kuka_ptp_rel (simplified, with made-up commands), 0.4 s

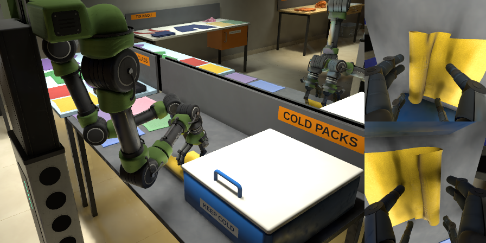R joints -23 5 105 -10 -89 -157, 456 -61 877, -29 0 -96, -96 1 29, 85, tips 0 -52 145, 12 51 147, -12 50 147. L joints -24 6 104 -9 -88 -158, 461 57 877, -29 0 -96, 96 0 -29, 84, tips 0 51 145, 12 -50 147, -12 -50 146. Torso joints 660. Base. Camera -263 -1050 1644, 52 74 -42, 81 -58 -4

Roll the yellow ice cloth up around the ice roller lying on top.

R: PTP_REL {A1 -1.71, A2 -3.63, A3 3.98, A4 -3.20, A5 5.04, A6 1.81}
R: GRIP(84.7)
L: PTP_REL {A1 -1.71, A2 -3.61, A3 3.87, A4 -3.18, A5 5.11, A6 1.81}
L: GRIP(84.2)
